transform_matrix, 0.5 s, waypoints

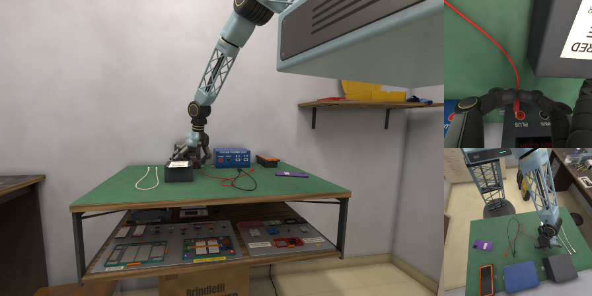R 902 161 867, 24 1 -97, 22 97 7, 0, tips 0 -14 158, 30 124 158, 0 7 161, -30 123 158. Camera -81 423 1076, 92 -38 -12, -38 -92 1
matrix: -0.945 0.217 0.243 0.902 0.227 0.974 0.011 0.161 -0.234 0.066 -0.970 0.867; gripper: 0.000; thumb: 0.000 -0.014 0.158; index: 0.030 0.124 0.158; middle: 0.000 0.007 0.161; ring: -0.030 0.123 0.158

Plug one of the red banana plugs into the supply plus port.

matrix: -0.977 0.212 0.013 0.911 0.213 0.974 0.072 0.168 0.003 0.073 -0.997 0.872; thumb: 0.000 -0.005 0.154; index: 0.030 0.126 0.156; middle: 0.000 -0.006 0.152
